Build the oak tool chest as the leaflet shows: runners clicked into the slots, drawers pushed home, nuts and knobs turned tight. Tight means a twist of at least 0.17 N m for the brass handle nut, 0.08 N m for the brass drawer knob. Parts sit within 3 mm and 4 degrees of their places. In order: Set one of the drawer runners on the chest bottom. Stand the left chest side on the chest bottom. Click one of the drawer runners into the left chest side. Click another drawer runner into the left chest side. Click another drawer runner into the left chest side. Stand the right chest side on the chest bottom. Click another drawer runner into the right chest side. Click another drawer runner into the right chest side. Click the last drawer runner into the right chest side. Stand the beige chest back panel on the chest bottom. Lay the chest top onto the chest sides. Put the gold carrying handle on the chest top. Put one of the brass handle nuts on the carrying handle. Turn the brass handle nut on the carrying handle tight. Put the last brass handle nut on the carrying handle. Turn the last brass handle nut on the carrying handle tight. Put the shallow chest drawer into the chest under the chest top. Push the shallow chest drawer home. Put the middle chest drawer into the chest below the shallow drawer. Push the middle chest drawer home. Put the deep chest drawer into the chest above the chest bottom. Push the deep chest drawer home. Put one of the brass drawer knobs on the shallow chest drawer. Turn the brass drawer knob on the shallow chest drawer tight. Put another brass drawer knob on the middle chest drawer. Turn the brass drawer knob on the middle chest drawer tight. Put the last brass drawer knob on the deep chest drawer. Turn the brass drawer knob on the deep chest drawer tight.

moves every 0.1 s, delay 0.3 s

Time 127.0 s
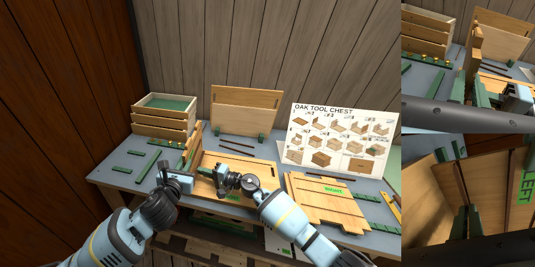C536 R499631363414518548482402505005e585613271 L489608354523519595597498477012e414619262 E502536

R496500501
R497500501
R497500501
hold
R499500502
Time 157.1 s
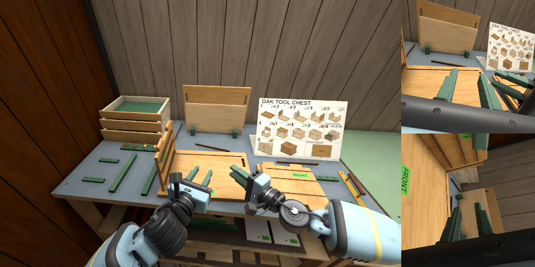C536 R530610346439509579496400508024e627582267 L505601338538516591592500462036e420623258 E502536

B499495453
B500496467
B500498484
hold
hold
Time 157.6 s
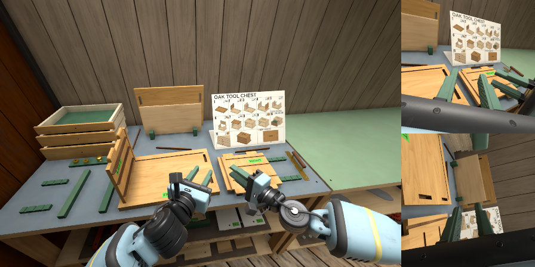C536 R530610345439509579496400508024e627582267 L504601338537516591593500462036e419623258 E502536

hold
hold
hold
R509510497500504500500
R519521493499509499500
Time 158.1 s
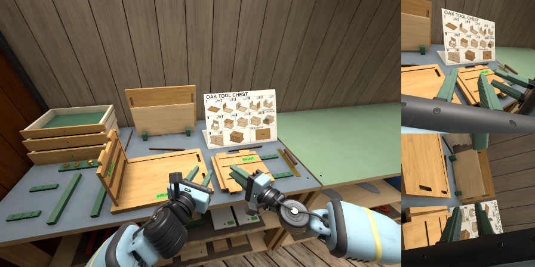C536 R530610346439509579496400508024e628582267 L505601338538516591592500462036e420623258 E502536

R528530488498512499500
R533534484499514499500
R536538483499515499500e504513480
R534537485499516499500e501512484
R530533495498517499500e495514491
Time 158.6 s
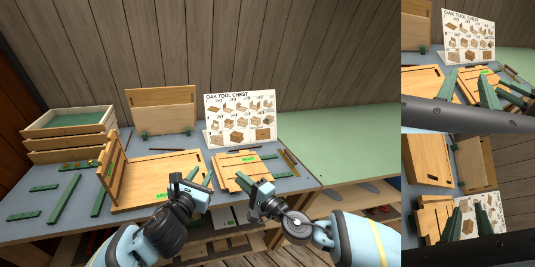C536 R537618343448511585495401510024e629585262 L504601338538516591592500462036e420623258 E502536

R522525506498517499500e490516500
R511515517499512500500e487513508
R501505522500506500500
R499499516
R499501505
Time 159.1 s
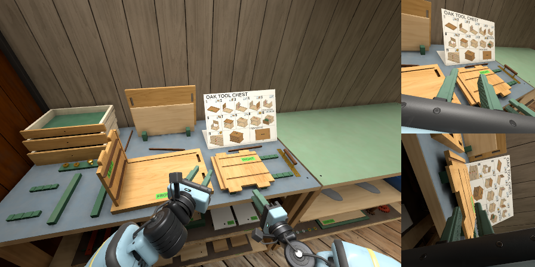C536 R554636338476514596497401513024e628593255 L504601338538516591592500462036e420623258 E502536

hold
hold
R499504505499500500500
R497508510499501500500
R496511514499501500500
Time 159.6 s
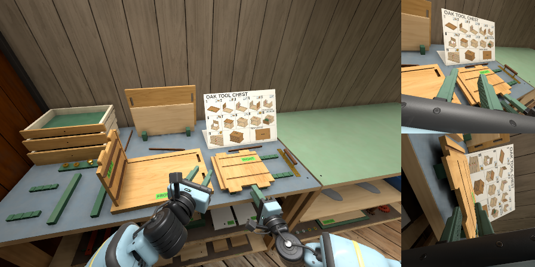C536 R554637344481514597497401513024e625595258 L504601338538516591592500462036e420623258 E502536

R496511517499501500500
R496506519
R496502519
R497501520
R497500519501500500485
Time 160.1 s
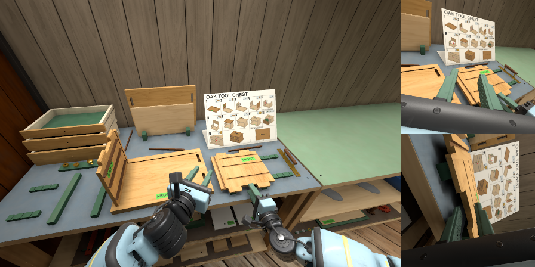C536 R553641350482515597497401515024e621598261 L504601338538516591592500462036e420623258 E502536

R499498511506500501500e492503506
R500497503510500502500
R500498500507500502500
hold
hold
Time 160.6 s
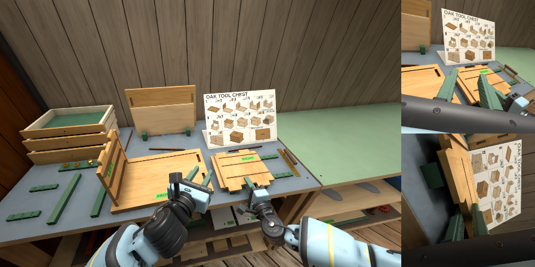C536 R551641360482511598498401511014e615599266 L504601338538516591592500462036e420623258 E502536

R500500500500500500496
hold
hold
R500500500499501500490
hold
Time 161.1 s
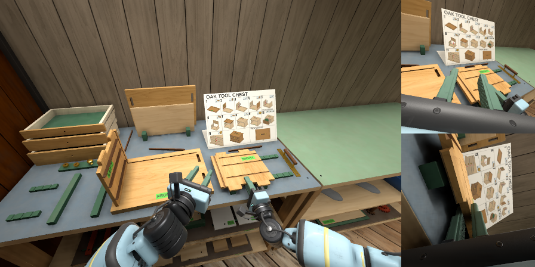C536 R551641360482503598500400503012e614601266 L505601338538516591592500462036e420623258 E502536

hold
hold
R501486500499500500500
R501472499500500500500 L500499500
R500462500505501499500 L500494499501503503500
R498463500509502497500 L499489499502507507500
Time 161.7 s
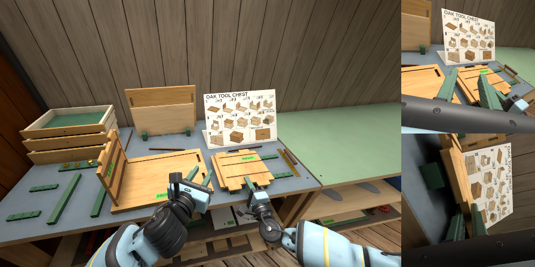C536 R551641360483503598499400503012e614601266 L504601338538516591592500462036e420623258 E502536

R497468500513504495500e497499504 L497484501503510510500
R496475499517505494500e491505506 L496481502504512512500
R493479498517506493500 L496481503505512514500
R491479497516506492500 L495481504505512514500
R490477497516507492500 L494480504506512513500
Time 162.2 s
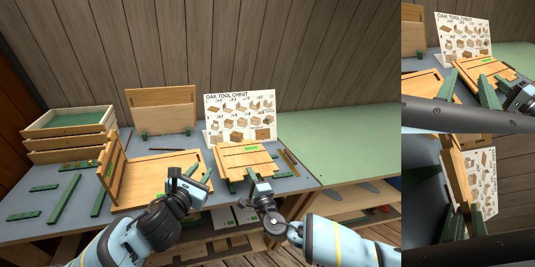C536 R550625360486496599495400495012e617597266 L504597338544517588588509454036e414618264 E502536

R488480495516507492500 L493481503506512513503
R486480494516508492500 L493479503506512514500
R485479494515508491500 L493477503506512514500
R484479494514508491500 L493477501507511514500
R483479492514509491500 L493476501507511513500
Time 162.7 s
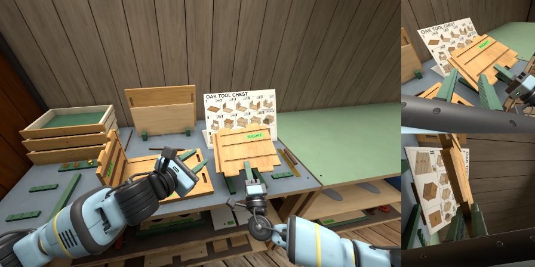C536 R545613358495467594478408467012e609602269 L501586340558522578570535438039e400601276 E502536

R482480491514510491500e478503511 L493475500507511513500
R482480491514510491500 L493473499507511513500
R482479490513510491500 L493472497508511514500
R483481489512511491500 L494472497508511514500
R484481488511511490500 L495471496507511513500
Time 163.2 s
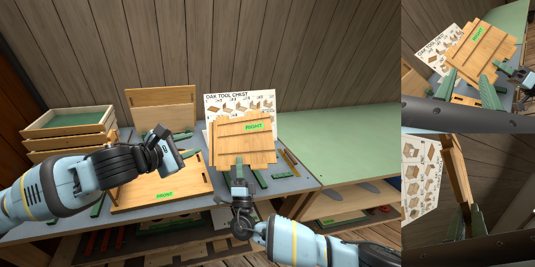C536 R537602354503444583457425450012e598606273 L497572341567529568544558432039e389579284 E502536

R484480488511511490500 L495470496507511513500
R485481487511512490500 L495471495508511514500
R486481486510512490500 L495471494508511514500
R488482485509512489500 L496472493507511513500
R490482485509512489500 L497472493507511513500
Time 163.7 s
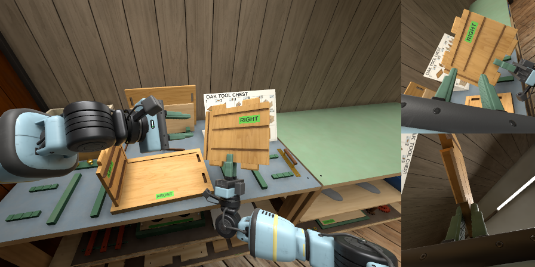C536 R527592348506426567434447447012e588607277 L493556340571538559513575435039e384558286 E502536

R493483485509512489500e501494505 L499473493507512513500
R494484485508512489500e505493505 L499474494508512513500
R496485485507512488500e509494503 L499476494508512513500
R498485484507512487500e513494501 L500478493507511513500
R501485484507511487500e516492499 L500479493507511513500
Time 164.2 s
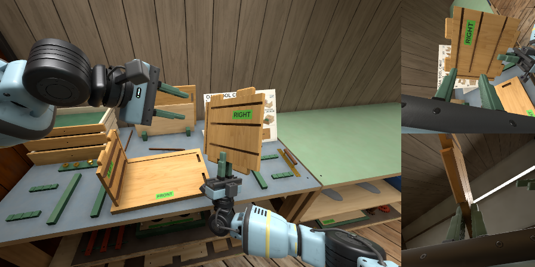C536 R521582340504414552414471458012e585605280 L491541336572549549480582447039e385543287 E502536

R502487485506511487500e518492498 L501482494506512512500
R503488486506511486500e521491498 L502485495506512512500
R503489486505510485500e523490498 L502488496506512513500
R504489487505509485500e525488497 L503490497506513513500
R504490488505508485500e524487496 L504494497506513512500
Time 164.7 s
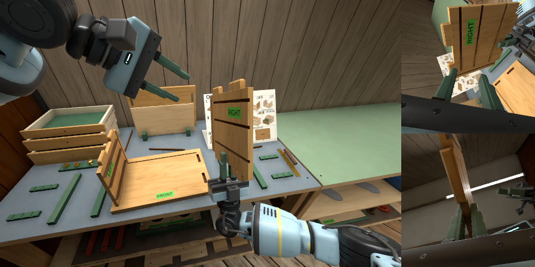C536 R521575331492409541403498476012e593602280 L491529333569561540450580465039e390533290 E502536

R503491490506507484500e524486495 L505498498506513512500
R502492491506507484500e523484495 L505501498505513512500
R501493492506506484500e522484496 L506506500504512511500
R499493493506505484500e520483496 L508510502504511510500
R498495495505503487500e516486497 L511515504503508507500
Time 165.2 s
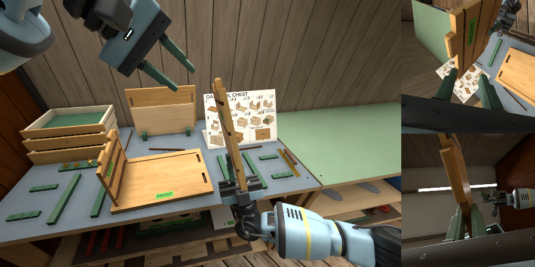C536 R522570324471411536404529494012e606595278 L493524331562572531427567489039e398526293 E502536

R498496496504502491500e511489498 L512516504502504503500
R499499498e505495499 L507512504500501501500
L502503501
hold
hold
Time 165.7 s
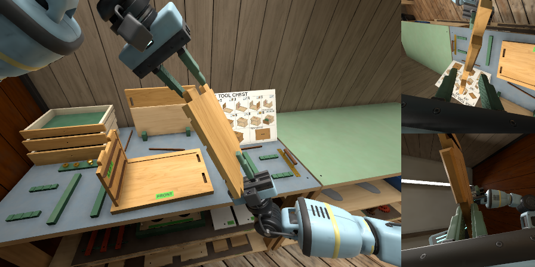C536 R522568321450419531416554505012e616587276 L498530332555580525417555506039e405526297 E502536

hold
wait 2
L499499499
hold
L500499500
hold
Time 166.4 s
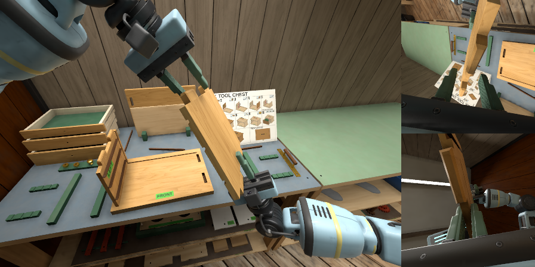C536 R522568321450419531416554505012e617587276 L499531333555580525417555506039e406526297 E502536

hold
L504505502500499501500
L507510505500499502497
L510515506
L512517506
L511516505
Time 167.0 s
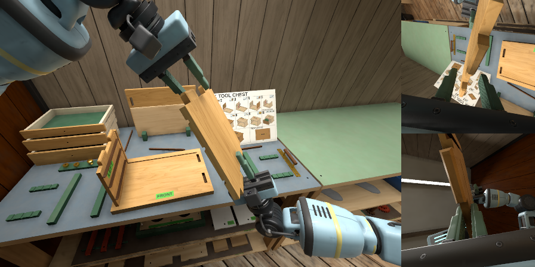C536 R522568321450419531416554505012e617587276 L500532333554580526416554505039e406526298 E502536

L508511503
L504506501
hold
L500500500500500500497
L500500500500500500497
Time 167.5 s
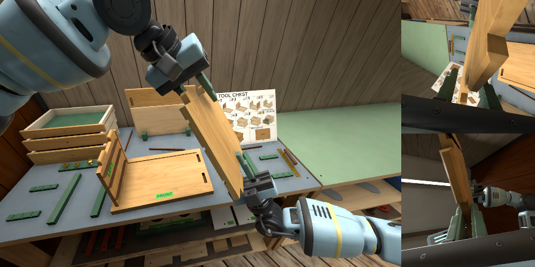C536 R522568321450419531416554505012e617587276 L505540336553581526416553505036e410529300 E502536

hold
hold
L500500500500500500467
hold
hold
hold
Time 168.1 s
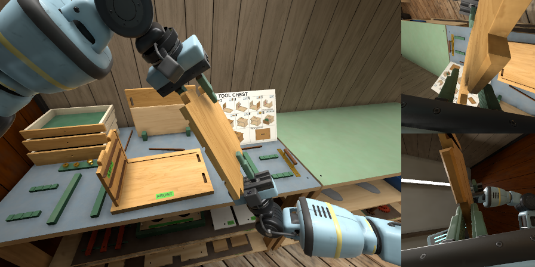C536 R522568321450419531416554505012e617587276 L505540336553581526416553505026e410529300 E502536

R499498500500500500500
hold
L500500499
R500499500 L500500499
hold
R500500500500501500526
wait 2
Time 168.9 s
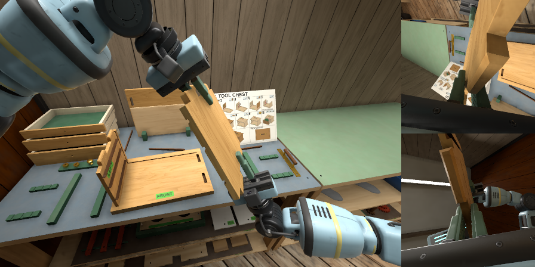C536 R522568321450419531416554505012e617587276 L505540336553581526416554505012e410529300 E502536

L500498500500500499500
L500498500
hold
hold
R507511496
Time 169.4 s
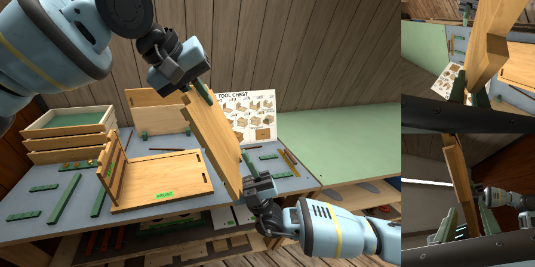C536 R522568321450419531416554506038e617587276 L505541336552581526415553505012e410529300 E502536

R515523492499500499500
R522529491497504498500
R528527494494508498500
R536516503492511497500e523493478
R542502513490513496500e528482477 Le498497498
R546493520489514496500e529476475
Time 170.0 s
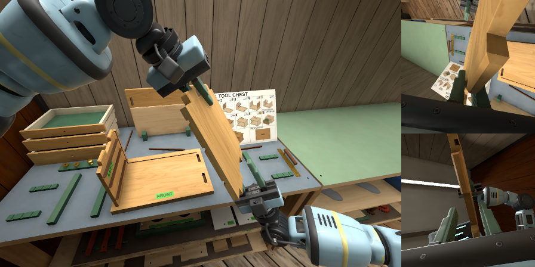C536 R528576319450421534417556507038e620589271 L505540336553581526415553505012e410529300 E502536

R547490521489513496500e527474475
R539492517491511496500
R528495512493508496500
R515498506496504498500
hold
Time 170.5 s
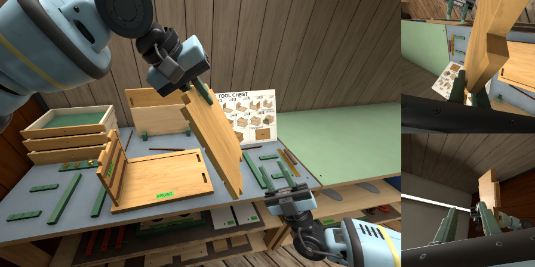C536 R551578326455433559424563514038e634580258 L505540336553581526415553505012e410528300 E502536

hold
hold
hold
R500500500 L500508510501498503500
L499519522503495506500
L500528533504493509500
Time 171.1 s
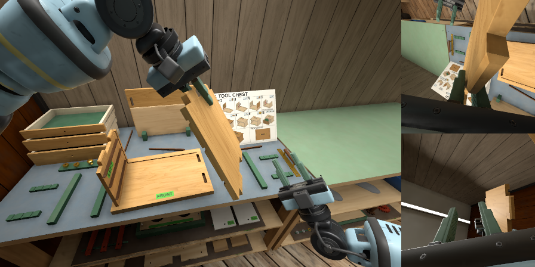C536 R558576329458439567427567516038e638575253 L505540336553581526415553505012e410528300 E502536

L499530540504493511500
L499531543505492513500
L499531544505492513500
L499531543505492512500e530502507
L499533542505491512500e532503506
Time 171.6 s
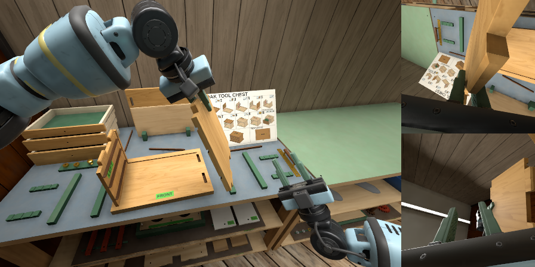C536 R558576329458439567427567516038e638575253 L504552350538586535409540500012e416530302 E502536

L499535540506491513500e535507505
L499537535506492513500e536511504
L498542525506492513500e532515503
L497545516505492512500e528518503
L498540507503495508500
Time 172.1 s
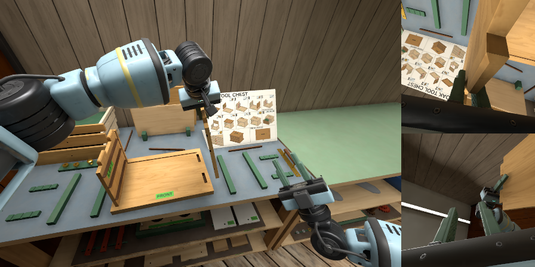C536 R558576329458439567427567516038e638575253 L503570373509588547402517487012e434532306 E502536

L499529502501498503500
L499515499
hold
L500499499
hold
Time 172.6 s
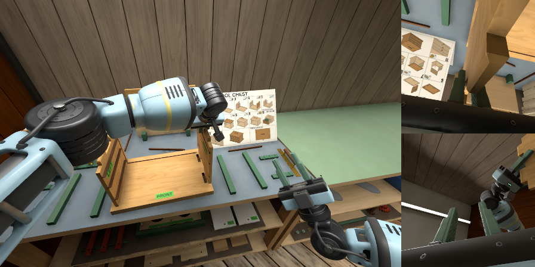C536 R558576329458439567427567516038e638575253 L502591381488584553403501477012e445541307 E502536

L500500500
L496502501500499500500
L493504502500498500500
L494502502
hold
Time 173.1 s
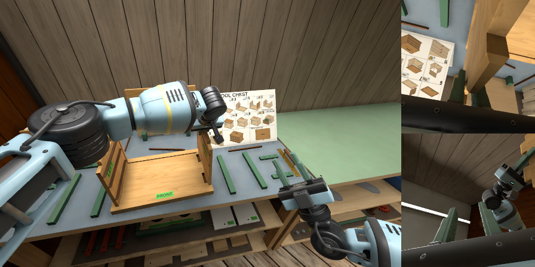C536 R558576329458439567427567516038e638575253 L501593381488584553403501477012e445542308 E502536

hold
hold
L500499499
hold
L500500500501499501500
L500502500
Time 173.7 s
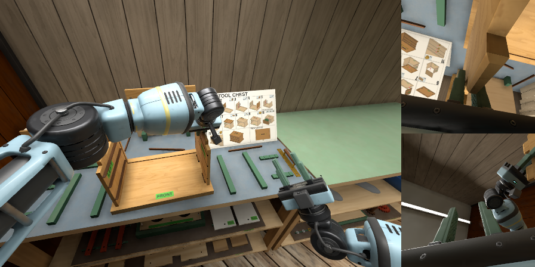C536 R558576329458439567427567516038e638575253 L499594382487584553403501476012e444543308 E502536

L500504500
L499504500
L499504500
L500505500
L500507500
L500505500
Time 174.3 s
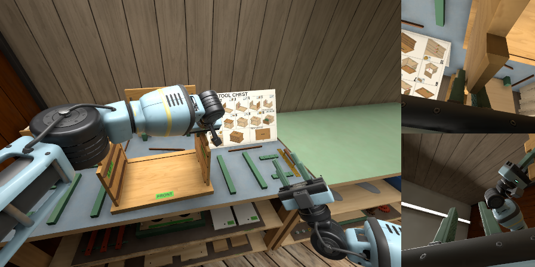C536 R558576329458439567427567516038e638575253 L499596382486584553403500475012e445543308 E502536

L500504500
L500504500
L500504500
L500504500
L500506500
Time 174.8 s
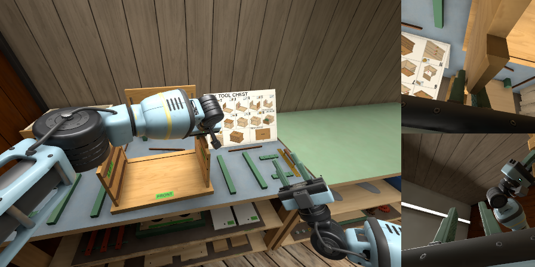C536 R558576329458439567427567516038e638575253 L499599382486583553403500475012e445545308 E502536

L500508500
L500501501500500500500
hold
hold
hold
